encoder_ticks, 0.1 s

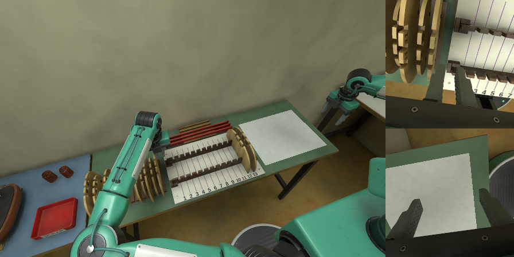R joints 132 71 -124 113 -76 91 -52, 493 -411 981, 0 0 -100, -100 1 0, 82. L joints 111 66 -101 98 100 -97 31, 564 428 987, -1 0 -100, -2 -100 0, 16. Torso joints 529. Base. Camera 106 392 1646, 63 -17 -76, -31 -95 -5
3552,2855,638,3329,1186,3085,1461,82,3307,2798,904,3167,3183,943,2401,16,529,0,0,2048

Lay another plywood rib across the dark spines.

3551,2855,637,3330,1186,3084,1462,82,3304,2835,892,3119,3159,943,2316,16,529,0,0,2048
